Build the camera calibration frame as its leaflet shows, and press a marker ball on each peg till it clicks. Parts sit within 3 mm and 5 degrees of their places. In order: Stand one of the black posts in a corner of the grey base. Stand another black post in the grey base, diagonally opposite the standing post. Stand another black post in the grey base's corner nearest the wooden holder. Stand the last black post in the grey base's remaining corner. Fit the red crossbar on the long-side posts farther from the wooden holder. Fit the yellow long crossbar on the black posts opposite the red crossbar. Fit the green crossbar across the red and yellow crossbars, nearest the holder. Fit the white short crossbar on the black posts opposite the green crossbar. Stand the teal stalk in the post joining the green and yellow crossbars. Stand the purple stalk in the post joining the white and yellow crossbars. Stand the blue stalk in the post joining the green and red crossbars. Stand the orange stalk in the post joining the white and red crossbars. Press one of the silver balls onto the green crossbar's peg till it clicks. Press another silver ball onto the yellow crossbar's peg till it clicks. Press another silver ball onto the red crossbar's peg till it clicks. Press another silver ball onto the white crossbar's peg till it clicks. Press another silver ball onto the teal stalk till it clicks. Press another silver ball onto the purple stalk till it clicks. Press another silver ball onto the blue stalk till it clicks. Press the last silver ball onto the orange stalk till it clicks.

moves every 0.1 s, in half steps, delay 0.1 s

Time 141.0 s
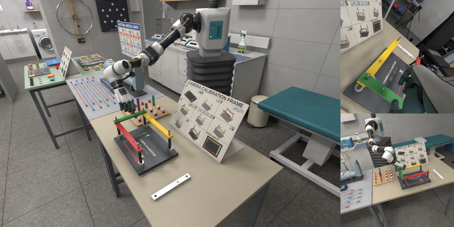C530 R441623467500600501559501419021t516522607i517572608m507544574r490540566l479539560e467570552

B513499514
B521499522
B528498530
B534498536
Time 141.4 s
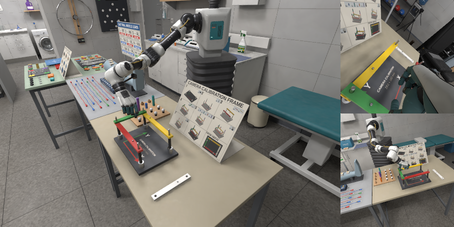C530 R447623455500600501563500422021t516522607i517572608m507544574r490540566l479539560e469570543

B539498541
B544498546
B547497550
B548498552
